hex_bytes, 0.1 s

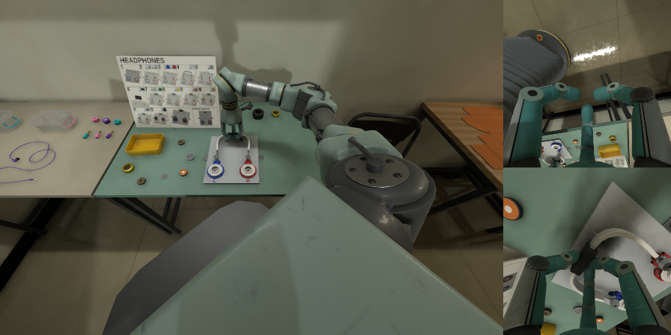R -78 538 544, 1 100 0, 5 0 -100, 14, tips 0 -22 145, 5 10 143, -8 9 143. L -468 384 -97, 0 100 0, -96 0 -28, 22, tips 0 19 133, 17 -10 132, -17 -9 133. Base. Head -41 55. Camera 584, 0 82 57, 100 0 0

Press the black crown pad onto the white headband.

800800800800800800DF78007EA80381080D8037EE80D804800800800800800800D7B800800800800800800800800800800800800800800
